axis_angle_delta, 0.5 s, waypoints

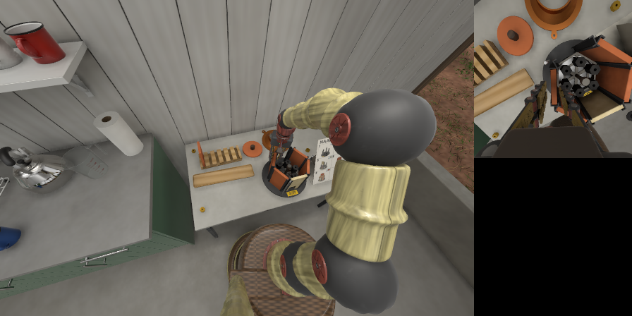R 523 -1 205, 1 -1 -100, -22 -98 0, 29. Base. Camera 47 193 924, 54 1 -84, 3 -100 0

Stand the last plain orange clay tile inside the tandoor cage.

position: 1.7 9.3 5.5; rotation: 0.04 0.05 1.00 6.1
base: 0.0 0.0 0.0
